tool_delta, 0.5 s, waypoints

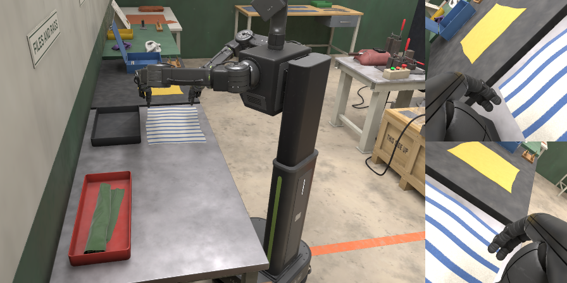R -92 730 1724, -17 99 -3, -16 0 99, 37, tips 13 15 105, 20 64 106, 5 64 105, -9 34 56, -18 32 50. L -310 728 1692, 0 100 0, 16 0 -99, 60, tips 13 -3 105, 20 -75 106, 6 -75 105, -9 -33 56, -18 -33 50. Base. Camera 822, 1 49 87, 100 -3 0

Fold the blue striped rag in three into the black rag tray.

R502498500500500500500t500500500i501501500m500501500r500500500l500500500 L498502500500500500501t500500499i501500500m500500500r500499501l500500500 B503495487
